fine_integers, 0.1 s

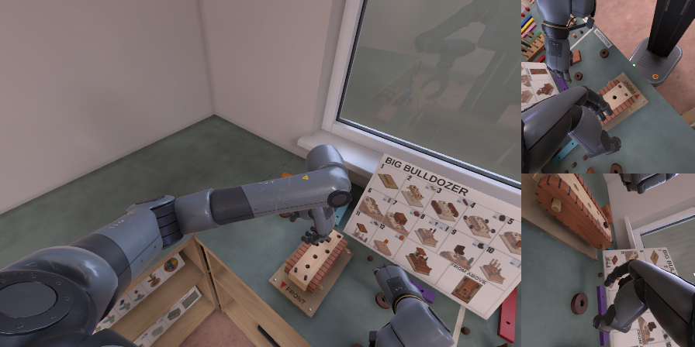R 511 -171 75, 35 -36 -87, 83 55 11, 37, tips 17 10 124, 27 83 125, 6 44 75, -13 40 67. L 524 93 184, 17 53 -83, 25 79 56, 42, tips 17 -17 123, 26 -76 125, 6 -76 125, -15 -76 121. Base. Head 24 42. Camera 127 34 727, 68 30 -67, 41 -91 0
51060,-17098,7502,12840,22966,-1967,3700,1687,979,12367,2682,8283,12506,560,4375,7495,-1309,4019,6725,52397,9267,18404,4487,28847,8823,4195,1698,-1743,12329,2618,-7593,12482,560,-7583,12457,-1519,-7605,12110,0,0,0,4179,7320

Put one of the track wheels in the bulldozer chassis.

51102,-17415,6288,12836,22966,-1968,3752,1693,901,12365,2698,8346,12501,560,4375,7426,-1312,3942,6677,52397,9263,18400,4488,28847,8823,4172,1710,-1755,12330,2602,-7531,12481,560,-7592,12454,-1529,-7611,12109,1,-1,1,4174,7320
